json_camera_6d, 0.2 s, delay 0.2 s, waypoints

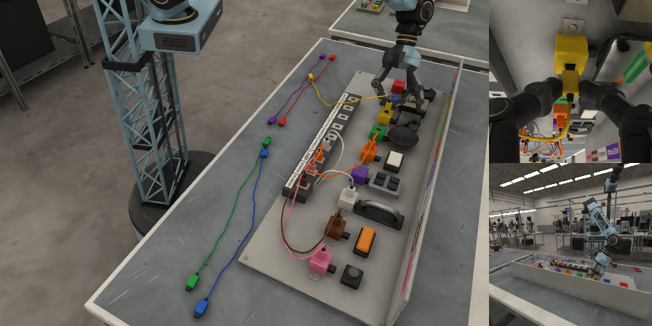R 477 -204 1203, -17 95 26, 91 25 -33, 14, tips 0 -20 175, 30 94 177, 0 17 177, -30 94 177. Base. Camera 773, 0 -72 -69
{"arm": {"position": [0.477, -0.204, 1.203], "rotation": [0.379, -0.179, 0.908, 0.909, 0.253, -0.330], "gripper": 0.014, "thumb": [0.000, -0.020, 0.175], "index": [0.030, 0.094, 0.177], "middle": [0.000, 0.017, 0.177], "ring": [-0.030, 0.094, 0.177]}, "base": [0.000, 0.000, 0.000]}

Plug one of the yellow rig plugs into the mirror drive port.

{"arm": {"position": [0.477, -0.200, 1.207], "rotation": [0.379, -0.179, 0.908, 0.909, 0.254, -0.330], "gripper": 0.000, "thumb": [0.000, -0.004, 0.169], "index": [0.030, 0.094, 0.177], "middle": [0.000, -0.010, 0.165], "ring": [-0.030, 0.094, 0.177]}, "base": [0.000, 0.000, 0.000]}
